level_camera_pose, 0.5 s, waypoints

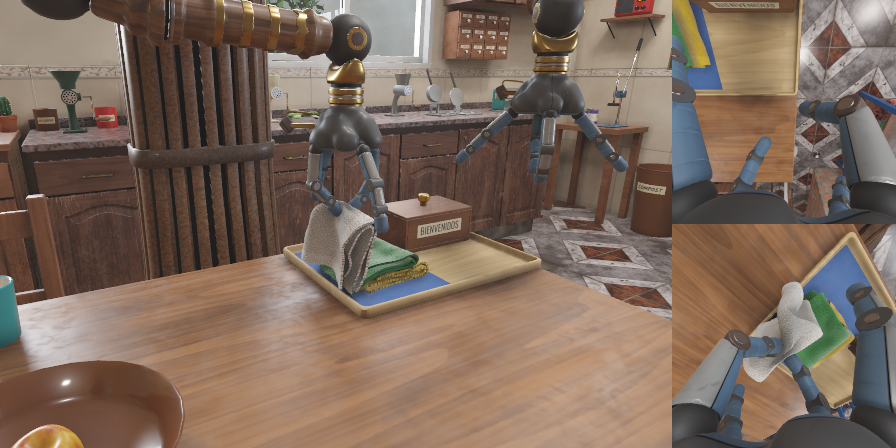R 16 227 812, 0 100 0, 87 1 49, 11, tips 0 -17 175, 115 0 177, 0 13 174, -115 0 177. L 395 176 900, 0 100 -1, 27 1 96, 65, tips 0 43 179, 146 0 157, 0 -42 179, -144 0 159. Base. Camera 389, 0 30 95, 100 0 0
R504557453500600500587501549011t500500500i500500500m500500500r500500500 L599544475500600499527501596065t500500500i500500500m500500500r500500500 B500500500

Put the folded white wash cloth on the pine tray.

R512558456500600500587500549000t500505497i501500500m500493496r499500500 Lr498500498
